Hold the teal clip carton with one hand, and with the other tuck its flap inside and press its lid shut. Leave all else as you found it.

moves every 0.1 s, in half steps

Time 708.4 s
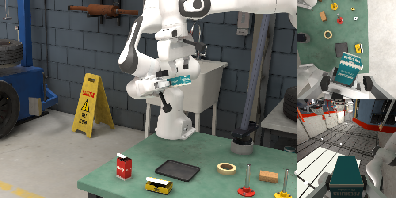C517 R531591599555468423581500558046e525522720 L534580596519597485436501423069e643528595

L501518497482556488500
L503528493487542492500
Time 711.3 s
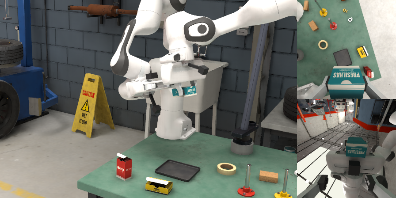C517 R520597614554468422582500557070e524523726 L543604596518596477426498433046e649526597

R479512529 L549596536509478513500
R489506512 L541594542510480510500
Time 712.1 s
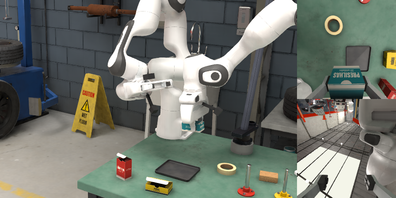C517 R518598616555468423582500558070e524524726 L556646619509599492451498413046e647527599

L522594560507482510500e456520506
L520590557507482510500
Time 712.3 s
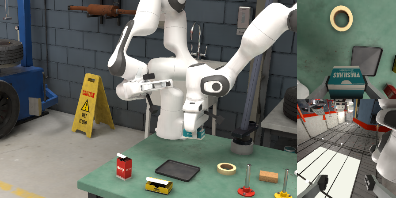C517 R518598616555468423582500558070e524524726 L559656626507600495457498410046e642529599

L517576549506486508500
L512554535505490507500
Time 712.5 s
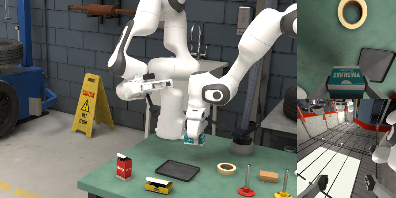C517 R518598616555468423582500558070e524524726 L561663631504600496462498407046e637531600

L508534522502494503500
hold
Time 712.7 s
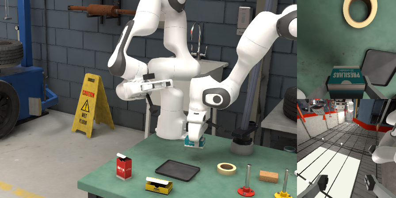C517 R518598616555468423582500558070e524524726 L561666633503600497464498407046e635533600

L501504502
L500500500
hold
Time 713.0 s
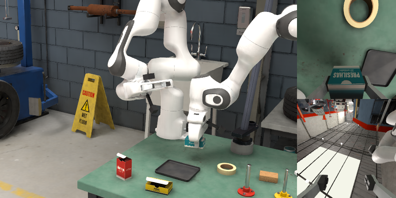C517 R518598616555468423582500558070e524524726 L561666633503600497464499407046e634533600

L505512507501498502500
L513542523503492505500
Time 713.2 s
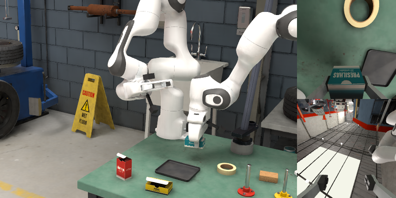C517 R518598616555468423582500558070e524524726 L561666633503600497464499407046e634533601

L522568531503488505500
L522570528502490503500
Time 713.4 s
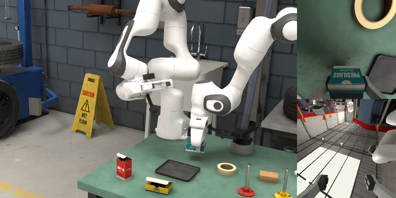C517 R518598616555468423582500558070e524524726 L563672636502600499468499405046e629536602

L516560520502496503500
L511544512
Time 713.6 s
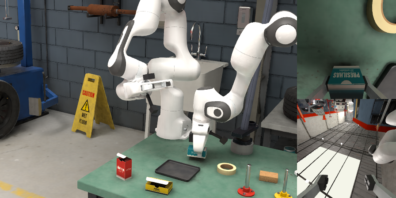C517 R518598616555468423582500558070e524524726 L565680638501600499471500404046e625540604

L506528505501500502500
L502514503
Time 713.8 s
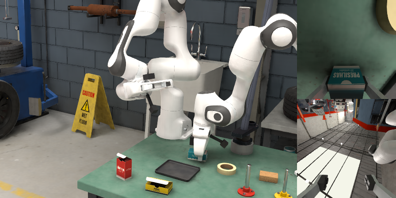C517 R518598616555468423582500558070e524524726 L566684639500600500471500404046e623542605

L500508500
hold
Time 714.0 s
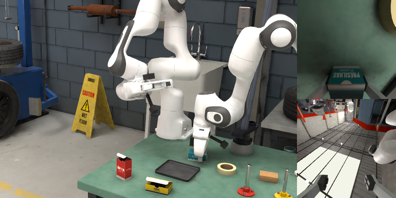C517 R518598616555468423582500558070e524524726 L566685640500600500471500404046e622542605

hold
L500504500500500500524
hold
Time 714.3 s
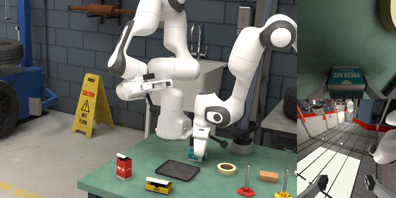C517 R518598616555468423582500558070e524524726 L566685640501600500471500404046e622542605

hold
hold
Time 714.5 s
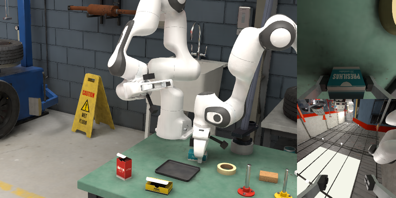C517 R518598616555468423582500558070e524524726 L566685639501600500471500404069e622543605

hold
hold
L500486500
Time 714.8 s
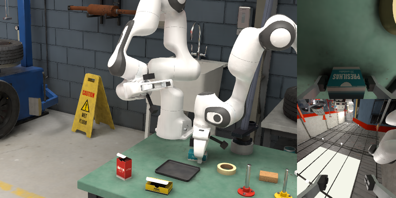C517 R518598616555468423582500558070e524524726 L566685639500600500471500404070e622543605

L499456498
L493428493
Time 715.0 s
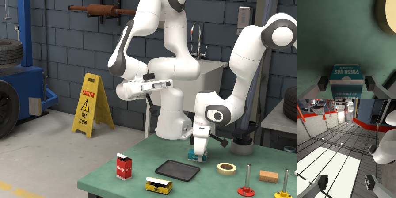C517 R518598616555468423582500558070e524524726 L566681639500600500471500404070e625540604

L483418485
L475420478
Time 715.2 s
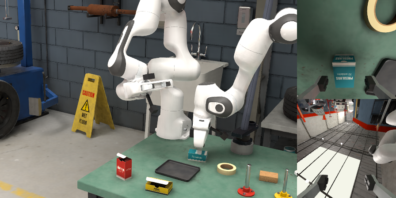C517 R518598616555468423582500558070e524524726 L565672638500600500471500404070e631535602

L469426473
L469436473
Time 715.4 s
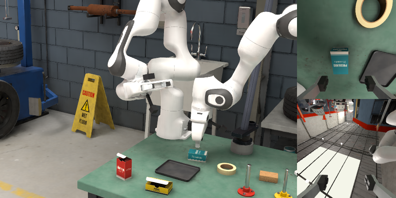C517 R518598616555468423582500558070e524524726 L561664635500600500471500404070e636532601

L476454480
L486474487
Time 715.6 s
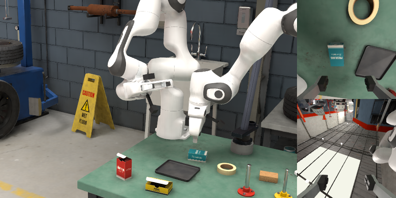C517 R518598616555468423582500558070e524524726 L559659633500600500471500404070e639530600

L495490493
hold
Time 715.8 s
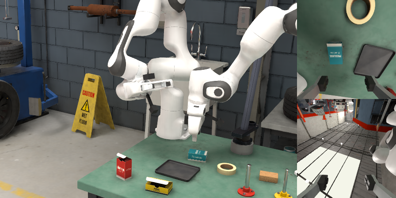C517 R518598616555468423582500558070e524524726 L558658632500600500471500404070e640530600

hold
hold
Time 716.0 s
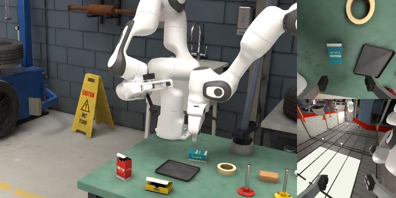C517 R518598616555468423582500558070e524524726 L558658632500600500471500404070e640530600

hold
hold
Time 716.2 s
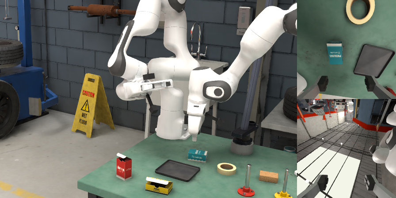C517 R518598616555468423582500558070e524524726 L558658632500600500471500404070e640530600

hold
hold
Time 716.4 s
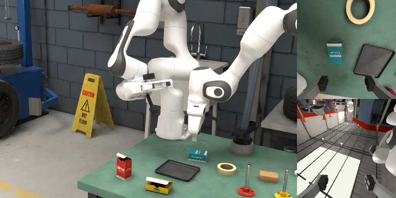C517 R518598616555468423582500558070e524524726 L558658632500600500471500404070e640530600

hold
hold
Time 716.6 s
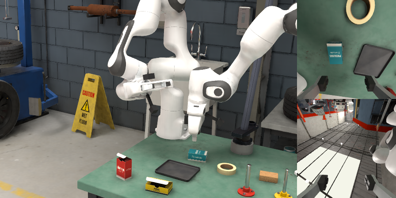C517 R518598616555468423582500558070e524524726 L558658632500600500471500404070e640530600

done
